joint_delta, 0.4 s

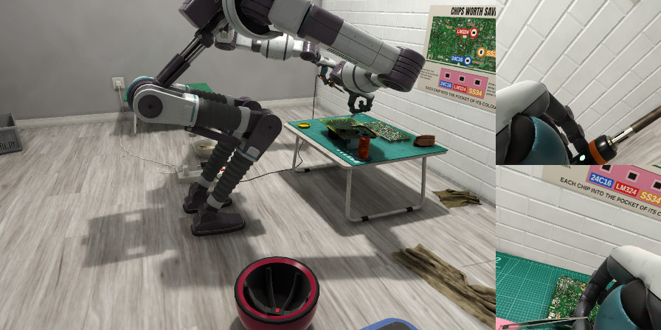R joints 110 26 -96 109 18 -78 111, 754 90 356, 10 23 -97, 98 -21 5, 0, tips 24 48 133, 29 65 135, 9 55 79. L joints 70 68 -37 101 20 -48 44, 844 548 425, 23 30 -92, -97 -2 -25, 17, tips 22 -39 154, 32 -76 153, 5 -76 151. Torso joints 58. Base. Camera -276 -1387 843, 28 88 -39, 95 -31 -2

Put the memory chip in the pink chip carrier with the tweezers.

R493497499492493505500501t503510495i501490494m500501499 L500501500501500500500485t500482495i499508497m500506497 B500500500
